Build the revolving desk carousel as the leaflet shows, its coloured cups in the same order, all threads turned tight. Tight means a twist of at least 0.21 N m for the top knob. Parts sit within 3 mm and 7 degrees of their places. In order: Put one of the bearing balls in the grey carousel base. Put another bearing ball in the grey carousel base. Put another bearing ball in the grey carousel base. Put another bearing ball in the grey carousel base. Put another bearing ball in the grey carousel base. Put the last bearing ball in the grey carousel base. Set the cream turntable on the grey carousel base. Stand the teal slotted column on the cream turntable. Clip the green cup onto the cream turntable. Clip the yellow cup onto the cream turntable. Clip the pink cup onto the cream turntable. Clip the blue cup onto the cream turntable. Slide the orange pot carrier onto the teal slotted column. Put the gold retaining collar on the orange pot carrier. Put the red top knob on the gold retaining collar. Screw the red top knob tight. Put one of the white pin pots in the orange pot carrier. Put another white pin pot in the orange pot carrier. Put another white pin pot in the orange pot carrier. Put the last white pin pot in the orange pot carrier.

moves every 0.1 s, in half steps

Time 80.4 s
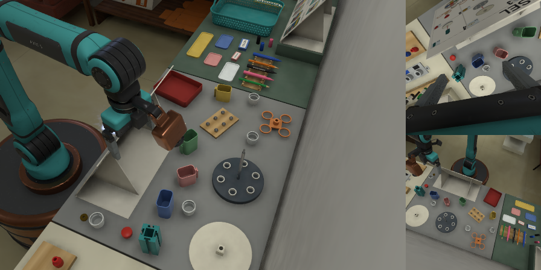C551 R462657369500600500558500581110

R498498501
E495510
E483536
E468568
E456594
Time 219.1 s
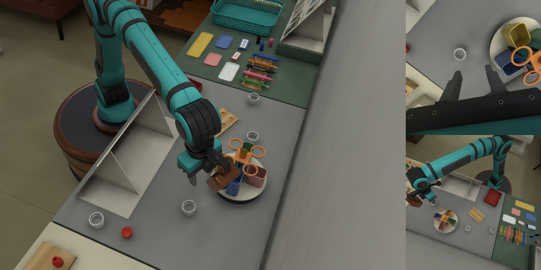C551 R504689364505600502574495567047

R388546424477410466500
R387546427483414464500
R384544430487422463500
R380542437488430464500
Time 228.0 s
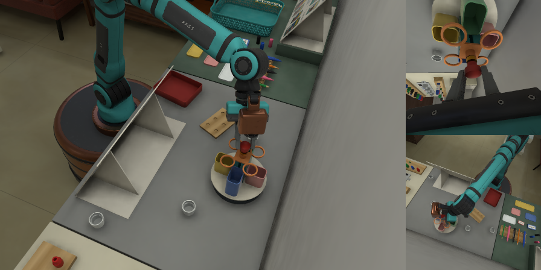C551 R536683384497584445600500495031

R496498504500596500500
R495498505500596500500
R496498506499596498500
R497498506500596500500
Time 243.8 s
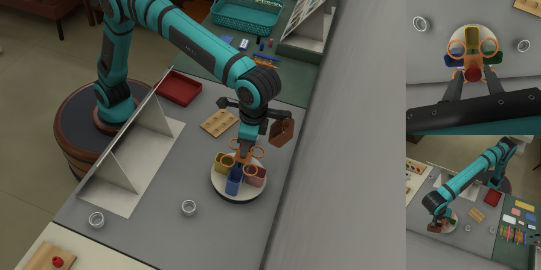C551 R536684386500600500515501599041

R499498502500364500500
R498498502500362500500
R500498502500362500500
R499496502502364501500
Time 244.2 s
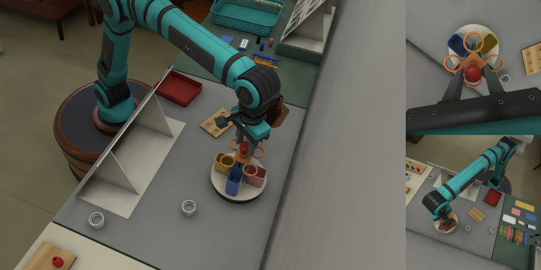C551 R536684386500600499444501583041

R501496503502364501500
R499498501500386500460
R499498503500430500500
R499496503500492500500
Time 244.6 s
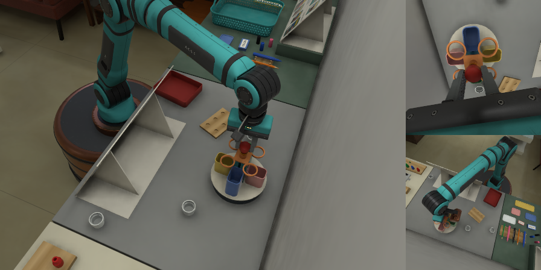C551 R536684386500600500403500526031

R499496502500558500500
R499496502500606500500
R499498503500632500500
R499498503500636500500
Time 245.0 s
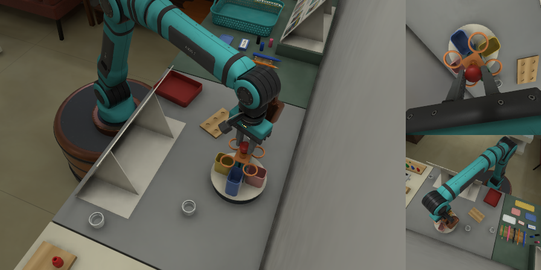C551 R536684386500600500436500577031

R500498503500636500500
R499498502500636500500
R499498502500638500500
R499498504500638500500
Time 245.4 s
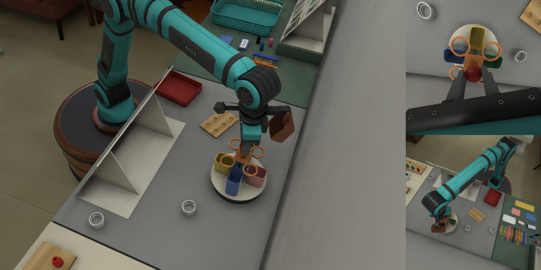C551 R536684386500600500513500599031

R498498504500636500500
R499498504500636500500
R499498503500636500500
R500498503500638500500
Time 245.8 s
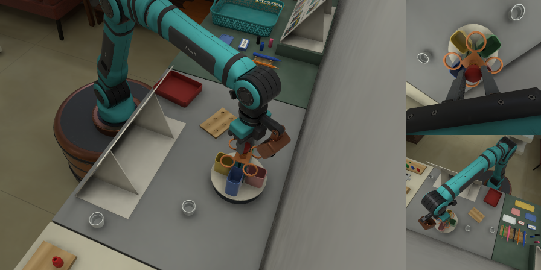C551 R536684386500600500582500557031

R499498504500638500500
R500498504500636500500
R499498504500636500500
R500498504500636500500
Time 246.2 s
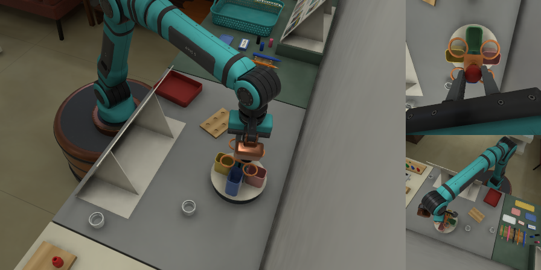C551 R536684386500600500597500477031

R501498504500638500500
R499498504500636500500
R500498504500636500500
R500498503500636500500
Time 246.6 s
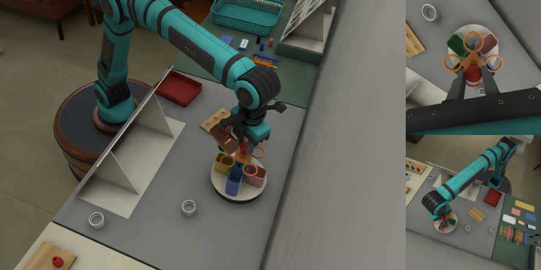C551 R535684386500600500548500413031

R500498503500638500500
R501498503500638500500
R501498504500638500500
R500498504500616500500
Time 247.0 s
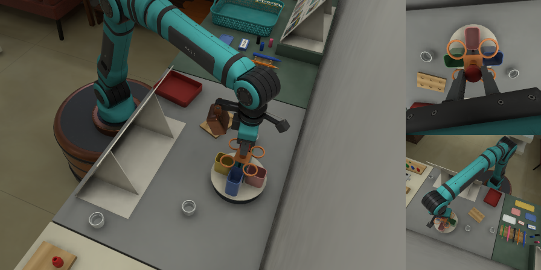C551 R535684386500600500467500406031

R501498504500572500500
hold
hold
hold
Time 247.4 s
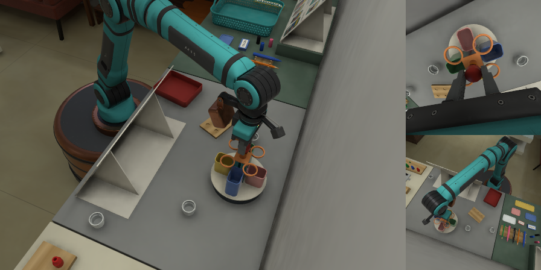C551 R535684386500600500448500415031

R501496502500500500510
hold
hold
R499498503
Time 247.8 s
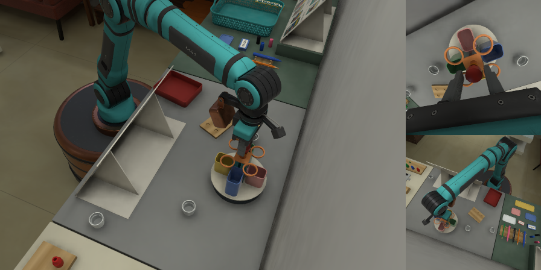C551 R536684386500600500448500415041

R498498504500494500500
R498498504500456500500
R499496503500412500500
R499496503500378500500
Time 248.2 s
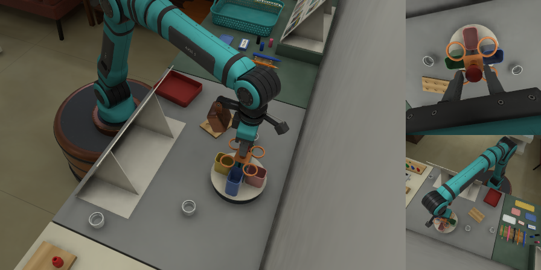C551 R536684386500600500477500403041

R501496502500366500500
R498498502498364500500
R500498502498362500500
R499498502498362499500
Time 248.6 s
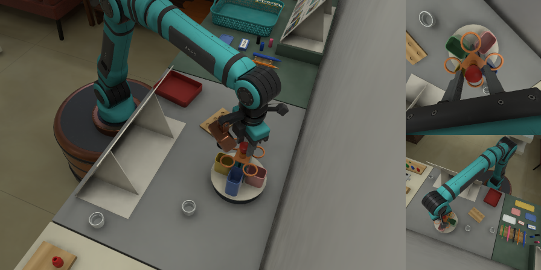C551 R536684386500600500556500417041

R499496502500362500500
R499498502500364500500
R500496503500364500500
R499498503499364498500
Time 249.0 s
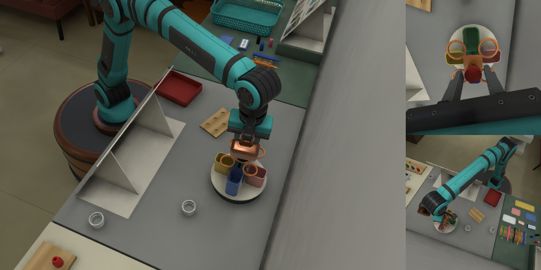C551 R536684386500600500599500486041

R499496502500364498500
R498498502500364500500
R500496502500364500500
R499498502500362500500
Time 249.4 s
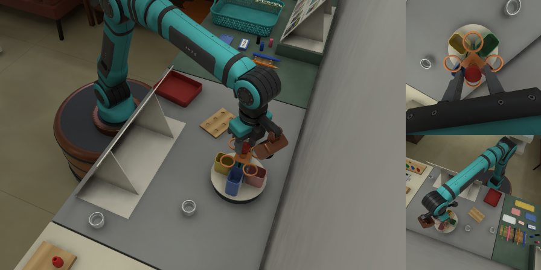C551 R536684386500600500577500564041

R499496502500362500500
R497496503500364500500
R499498503500364500500
R499498503500364500500
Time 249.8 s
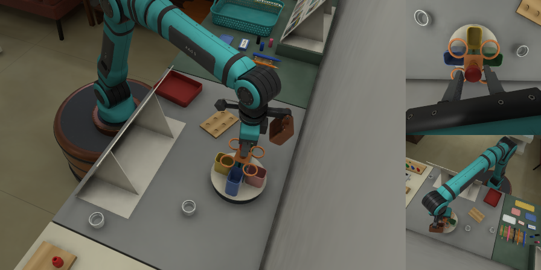C551 R536684386500600500504500600041

R500498502500362500500
R500496502500364500500
R499498502500364500500
R499498502500364500500
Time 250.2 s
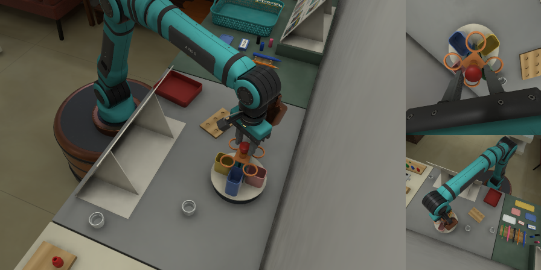C551 R536684386500600499436500577041

R497498503500368500460
R500496503500406500500
R499496503500456500500
R499496503500528500500
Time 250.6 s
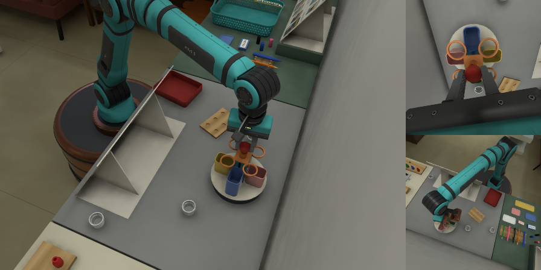C551 R536684386500600500404500526031

R499496502500584500500
R499496503500622500500
R499496503500634500500
R500496503502636499500
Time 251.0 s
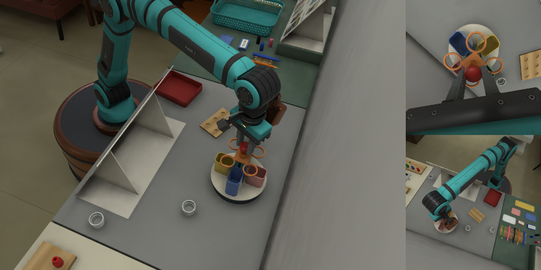C551 R536684386500600499444500583031

R500496503501638498500
R499496502501638498500
R499496504500638500500
R500496504500636500500
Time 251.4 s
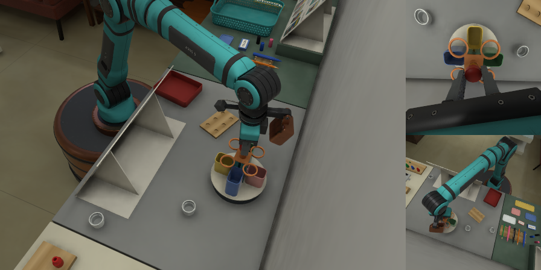C551 R536684386500600500524500597031

R499496504500636500500
R499496503500636500500
R499496503500638500500
R498496504500638500500
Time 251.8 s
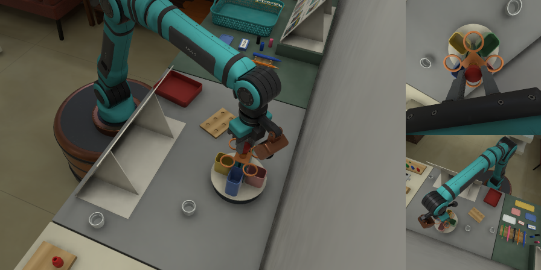C551 R536684386500600500588501548031

R499496504501636498500
R498496504501636498500
R499496504500636498500
R500496504500638498500
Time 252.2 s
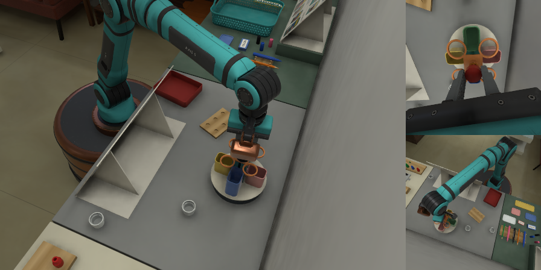C551 R536685386500600500594500467031

R501496504500636498500
R500496504499636498500
R501496504499636498500
R500496503500638500500
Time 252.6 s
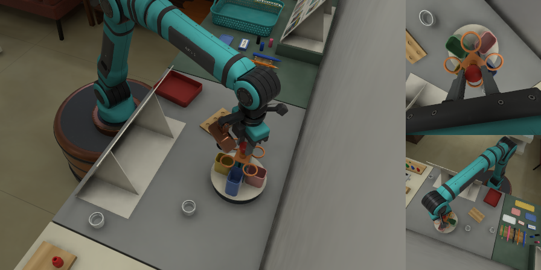C551 R535685386500600500548500413031

R501496503500638500500
R501496502500638500500
R500496504500632500500
R501496504500594500500
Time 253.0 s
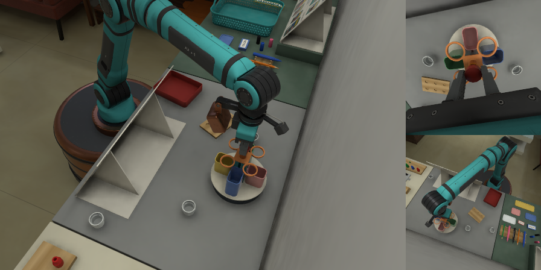C551 R535685386500600500459500409031

R501496502500550500500
hold
hold
hold
R499496503500498500510
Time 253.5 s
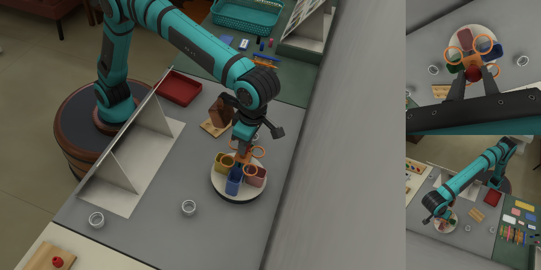C551 R536685386500600500447500415031

hold
hold
R499498503
R499498503500480500500
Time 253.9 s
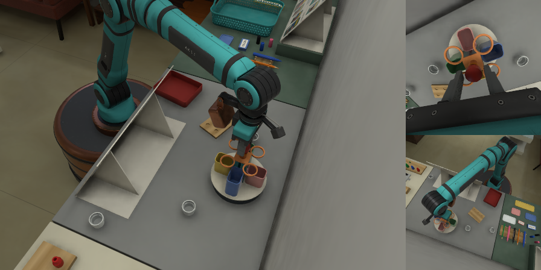C551 R536684386500600500448500414041

R499498503498436501500
R499498503498394501500
R501498502500372500500
R500498502500366500500
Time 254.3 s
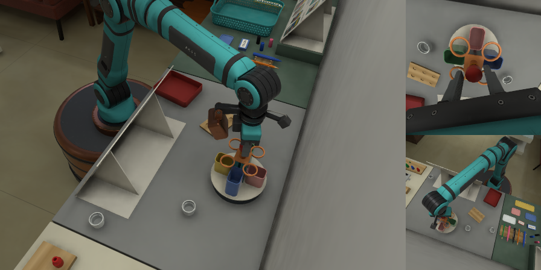C551 R536685386500600500506500400041

R500498502500366500500
R498496502498366500500
R499496504500366500500
R499496502500366500500
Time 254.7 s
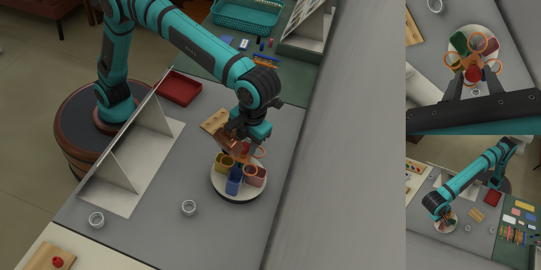C551 R536684386499600500577500437041

R500498503500366500500
R499498503499366498500
R499496503499366498500
R498496502500366498500
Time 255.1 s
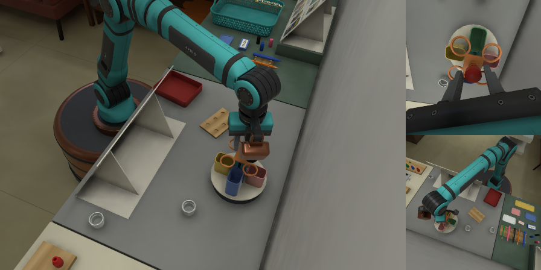C551 R536684386500600500599500513041

R498496502500366500500
R500498502500366500500
R499498502500366500500
R499498502500366500500
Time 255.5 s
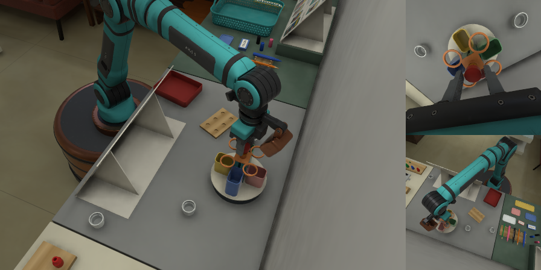C551 R536685386500600500558500581041

R499498501500366500500
R499496503500366500500
R499496503500366500500
R500496502500366500500
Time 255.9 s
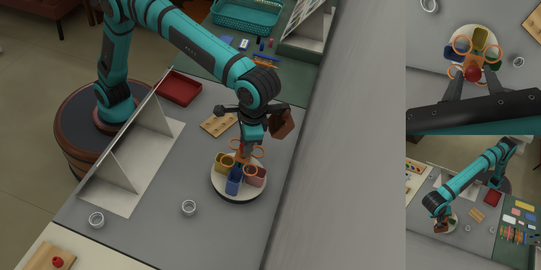C551 R536684386500600500480500598041

R500498502500366500500
R499498502500386500460
R499498502500430500500
R499496502500492500500
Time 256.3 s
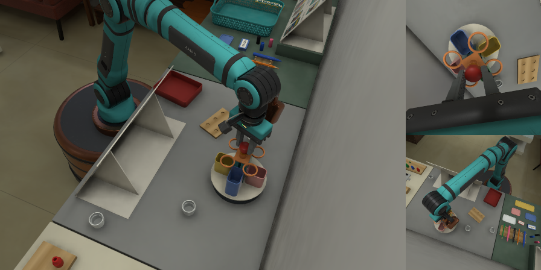C551 R536685386500600500428500569031

R499496501500558500500
R499496501500606500500
R499496502500630500500
R498496503500636500500
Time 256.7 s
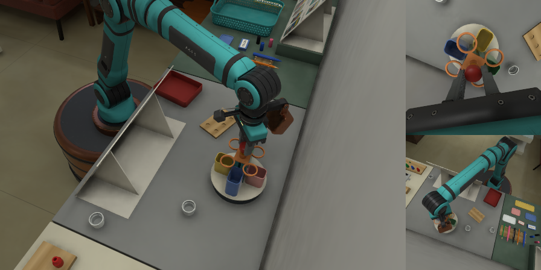C551 R536685386500600500480500598031

R499496504500636500500
R498496504500636498500
R498496504500636498500
R499496503500636500500
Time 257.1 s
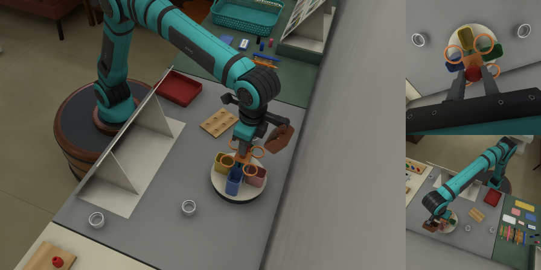C551 R536685386500600500559500581031

R498496504500636500500
R498498504500634500500
R499496504500634500500
R500496504500634500500
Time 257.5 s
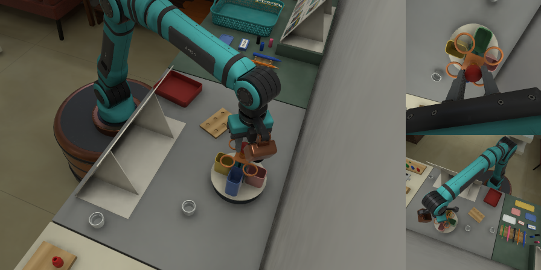C551 R536685386500600500599500512031

R499496504500620500500
R500496504500602500500
R501496504500584500500
R499496504500578500500
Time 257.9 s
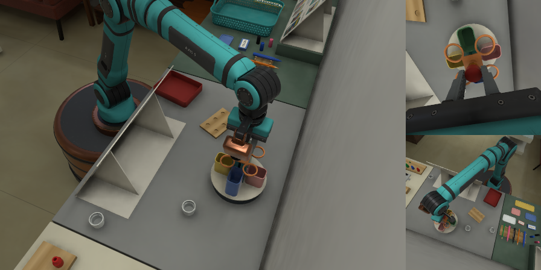C551 R535685386500600500588500452031

R500496504500578500500
R500496504500578500500
R501496504500578500500
R501496504500578500500
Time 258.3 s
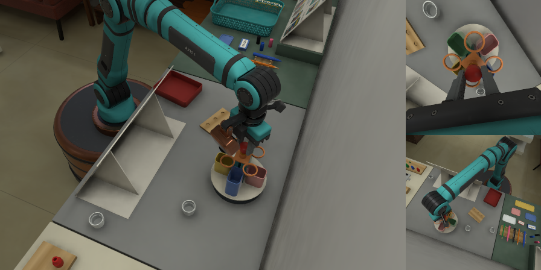C551 R535685386499600500556500417031

R502496504500578500500
R501498503500490500500
R499498502500462500500
hold
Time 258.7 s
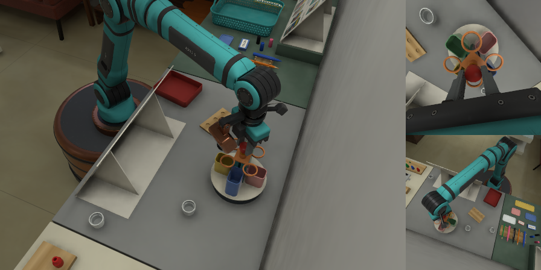C551 R535685386499600500554500416031

hold
hold
R501498503500518500500
R501498503500540500500
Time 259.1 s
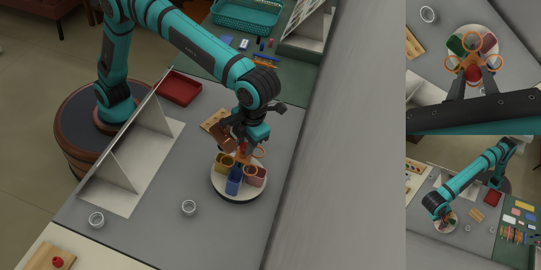C551 R535685386499600500551500414031

R500498504500556500500
R500498504500558500500
R498498504500540500500
R499498504500522500500
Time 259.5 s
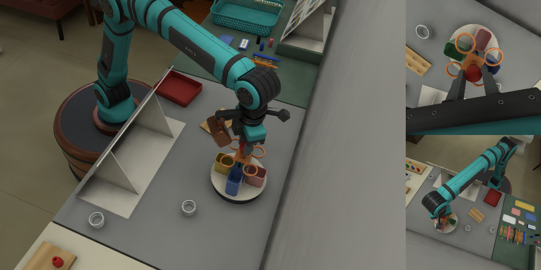C551 R536685386500600500524500403031

hold
hold
hold
R500498502500502500511
hold
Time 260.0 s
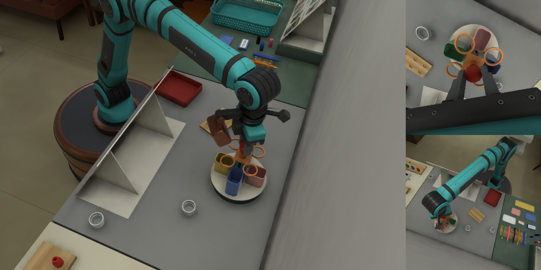C551 R536685386500600500523500403032

hold
hold
R497482503
R497458503
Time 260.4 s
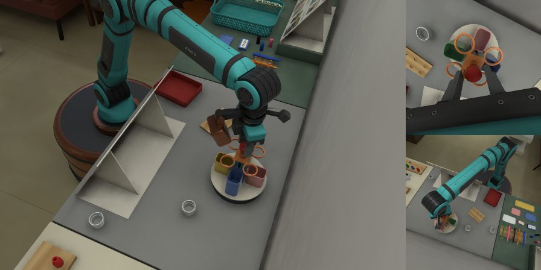C551 R535684386499600500522500402042

R488444497500494500500
R476452487500484500500
R454484469500468500514
R428518450500450500500
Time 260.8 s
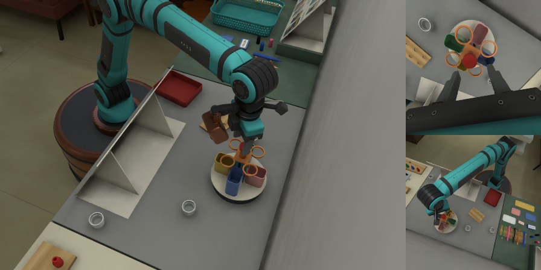C551 R531678382500600500533500406056

R407548435500436500500
R395572428498426499500
R392588427498424499500
R392598428498424499500
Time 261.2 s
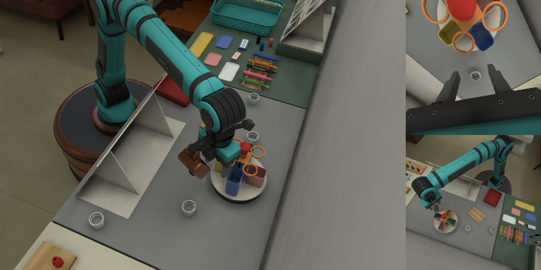C551 R513691370500600500571500429056

R399602433500430500500
R408604437499436501500
R429598453498452501500
R453584472498470501500
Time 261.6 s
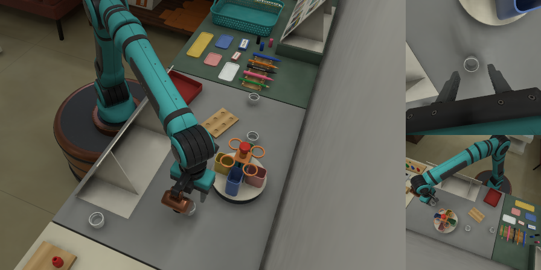C551 R498709359500600501591500459056

R480558490497486499500
R493528499
hold
hold
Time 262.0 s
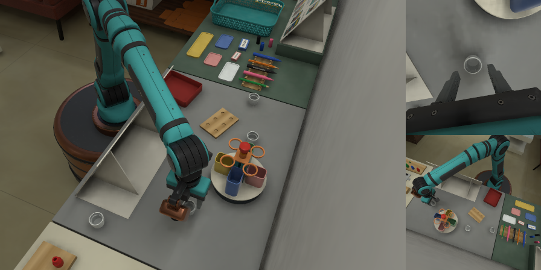C551 R496715358500600500593499462056

hold
hold
R502512504
R500526504501502502500
R500540504
